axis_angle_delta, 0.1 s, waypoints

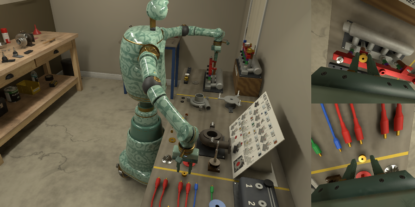R 279 -754 39, -1 0 -100, -99 13 1, 41. L 540 396 175, 0 0 -100, 0 -100 0, 22. Base. Camera 222 -1550 851, -8 86 -50, 100 10 0

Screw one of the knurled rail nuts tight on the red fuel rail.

right position: 0.0 0.0 0.0
left position: 0.0 0.2 0.0; rotation: 0.01 -0.01 -1.00 15.0; gripper: 0.1
base: 0.0 0.0 0.1
